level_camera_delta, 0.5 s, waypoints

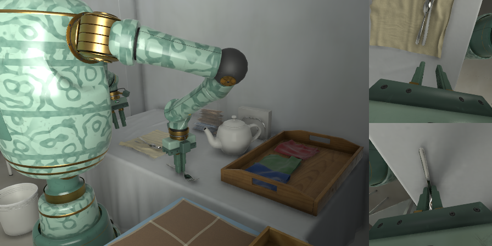R -37 477 942, -2 100 2, 82 0 57, 8. L -311 416 1277, 18 97 -16, -69 1 -73, 28. Base. Camera 495, -1 31 95, 100 5 0

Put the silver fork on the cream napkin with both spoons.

R499494500500500500497 L500500500
